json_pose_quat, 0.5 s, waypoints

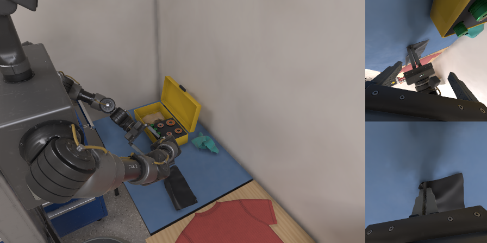R 466 79 14, 7 8 -99, 100 -3 6, 4. L 458 197 121, 40 -80 -45, 79 5 61, 108. Base. Camera 88 -672 1072, 41 64 -65, 85 -52 3
{"right": {"position": [0.466, 0.079, 0.014], "rotation": [0.006, -0.716, -0.696, -0.051], "gripper": 0.004}, "left": {"position": [0.458, 0.197, 0.121], "rotation": [0.515, 0.682, 0.511, -0.091], "gripper": 0.108}, "base": [0.000, 0.000, 0.000]}

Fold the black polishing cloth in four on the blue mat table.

{"right": {"position": [0.468, 0.078, 0.013], "rotation": [0.005, -0.717, -0.695, -0.052], "gripper": 0.000}, "left": {"position": [0.458, 0.197, 0.120]}}
